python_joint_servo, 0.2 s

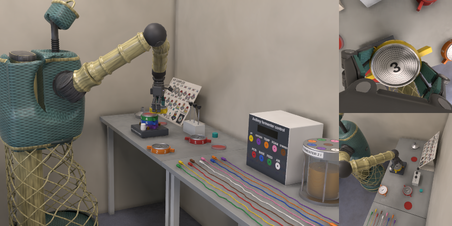R joints 133 34 42 120 -66 -58 105, 625 -138 170, 0 0 -100, -65 -76 0, 105. Torso joints 571. Base. Camera -618 -2487 780, 48 85 -23, 87 -49 2
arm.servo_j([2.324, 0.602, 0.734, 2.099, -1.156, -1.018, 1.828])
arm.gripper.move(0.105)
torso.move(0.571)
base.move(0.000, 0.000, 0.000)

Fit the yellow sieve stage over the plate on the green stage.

arm.servo_j([2.315, 0.533, 0.761, 2.085, -1.120, -0.998, 1.946])
arm.gripper.move(0.096)
torso.move(0.570)
